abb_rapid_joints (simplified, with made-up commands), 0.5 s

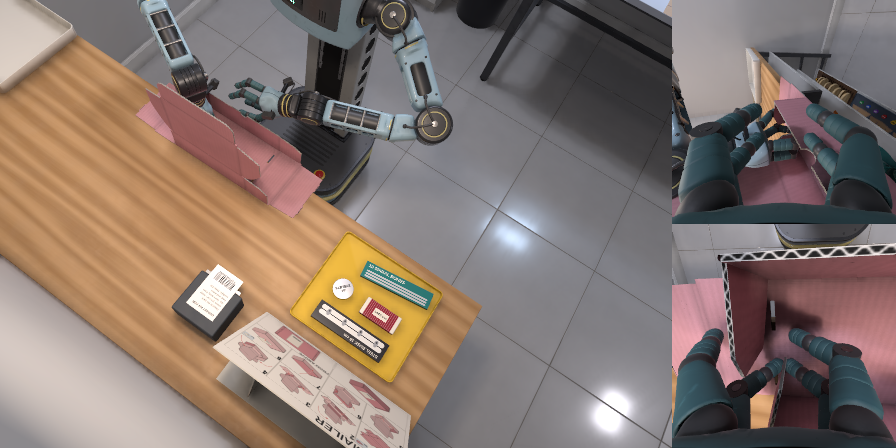R joints 92 25 -105 89 -88 82 153, 477 -99 16, -5 -11 -99, -2 99 -11, 67, tips 19 -70 129, 19 12 129, -19 7 127, -19 -7 128. L joints 50 58 -77 129 -100 20 159, 376 -21 91, 21 -91 -37, -9 36 -93, 45, tips 19 31 131, 19 -31 131, -19 -30 131, -19 31 131. Torso joints 599. Base. Camera 972 566 1215, -37 -14 -92, -57 82 10
T_ROB_R: MoveAbsJ [92.0,24.7,-105.4,88.6,-88.0,82.4,152.7], v10, fine, tool0;
T_ROB_R: g_MoveTo 66.6;
T_ROB_R: Set_thumb [19.0,-70.4,129.1];
T_ROB_R: Set_index [18.6,12.5,128.8];
T_ROB_R: Set_middle [-18.6,6.9,127.3];
T_ROB_R: Set_ring [-18.6,-7.3,128.0];
T_ROB_L: MoveAbsJ [50.0,57.7,-76.7,129.3,-99.5,20.0,158.8], v10, fine, tool0;
T_ROB_L: g_MoveTo 45.2;
T_ROB_L: Set_thumb [18.9,30.6,130.7];
T_ROB_L: Set_index [18.6,-30.8,131.3];
T_ROB_L: Set_middle [-18.6,-30.1,131.2];
T_ROB_L: Set_ring [-18.6,31.5,131.2];
Set_torso [599.4];
Set_base [0.0,0.0,0.0];

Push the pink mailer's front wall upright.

T_ROB_R: MoveAbsJ [91.5,24.5,-106.0,88.0,-88.7,82.0,152.4], v10, fine, tool0;
T_ROB_R: g_MoveTo 45.6;
T_ROB_R: Set_thumb [19.0,-33.4,135.2];
T_ROB_R: Set_index [18.6,23.0,132.8];
T_ROB_R: Set_middle [-18.6,-5.4,121.2];
T_ROB_R: Set_ring [-18.6,6.3,121.2];
T_ROB_L: MoveAbsJ [50.1,57.4,-76.7,129.0,-99.5,20.1,158.8], v10, fine, tool0;
T_ROB_L: g_MoveTo 44.7;
T_ROB_L: Set_thumb [18.8,30.0,131.5];
T_ROB_L: Set_middle [-18.6,-29.7,131.2];
T_ROB_L: Set_ring [-18.6,30.1,131.1];
Set_base [0.2,0.1,0.0];
